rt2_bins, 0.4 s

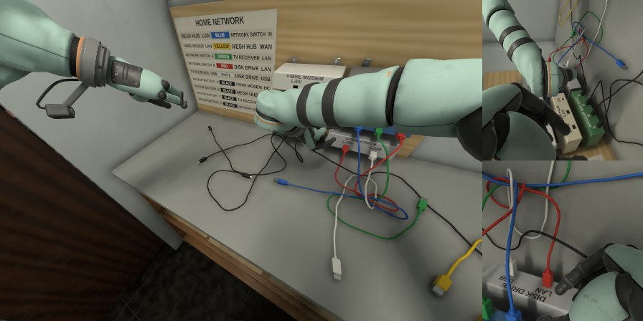R 646 -90 143, 55 -84 -2, -4 1 -100, 16, tips 13 20 105, 13 60 105, 5 37 62. L 513 264 271, 66 2 -75, -3 100 -1, 15, tips 13 -20 104, 13 -59 105, 5 -36 62. Base. Head 17 27. Camera 245 29 414, 67 25 -70, 27 -96 -9

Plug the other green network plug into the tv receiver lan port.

0 127 129 137 128 128 128 205 128 128 128 128 128 128 128 128 128 128 127 133 123 127 130 207 128 128 128 128 128 128 128 128 128 128 128 128 128 128
